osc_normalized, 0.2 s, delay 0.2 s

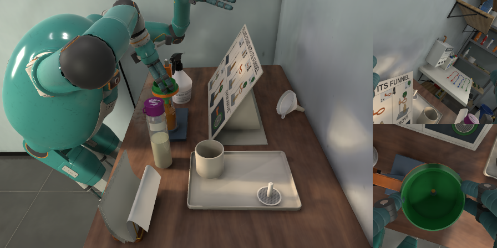R 372 -106 202, 31 12 -94, 41 -91 2, 65, tips 0 -45 146, 12 37 147, -12 39 147. L 518 63 413, 51 -86 4, -78 -44 45, 126, tips 0 75 145, 12 -74 147, -12 -74 147. Camera 557 -866 613, -13 79 -60, 99 11 -7

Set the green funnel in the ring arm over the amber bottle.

[0.000, 0.000, 0.000, 0.000, 0.000, 0.000, -0.19, 0.000, -0.021, 0.001, 0.000, 0.020, 0.000, 0.000, 0.026, 0.000, 0.000, 0.000, 0.000, 0.000, 0.000, 0.000, -1.00, 0.000, 0.000, 0.000, 0.000, 0.000, 0.000, 0.000, 0.000, 0.000]
